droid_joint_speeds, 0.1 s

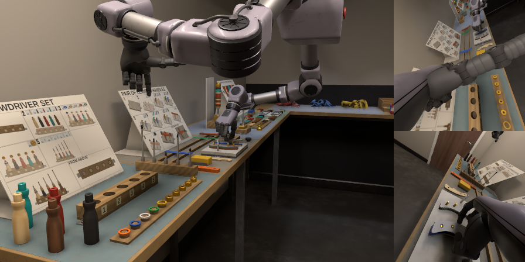R joints -11 34 89 -108 71 94, 334 -280 890, 0 0 -100, 26 96 0, 10, tips 15 28 109, 22 61 110, 5 45 63, -12 43 55, -28 40 51. L joints 7 56 108 -102 87 138, 390 329 1122, -9 15 -99, -49 85 17, 76, tips 122 -1 32, 30 -143 97, 5 -40 64, -11 -38 59, -27 -36 55. Torso joints 763. Base. Camera -73 1118 1196, 36 -92 -18, -93 -37 0

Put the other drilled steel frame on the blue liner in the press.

[0.02, -0.09, -0.13, -0.05, -0.03, -0.12, 1.00, 0.000, 0.000, 0.000, 0.000, 0.000, 0.000, 0.000, 0.000, 0.000, 0.000, 0.000, 0.000, 0.000, 0.000, 0.000, 0.00, 0.01, 0.00, 0.01, -0.01, 0.00, 0.21, 0.000, 0.000, 0.000, 0.000, 0.000, 0.000, 0.000, 0.000, 0.000, 0.000, 0.000, 0.000, 0.000, 0.000, 0.000, 0.000, 0.000, 0.000, 0.00]
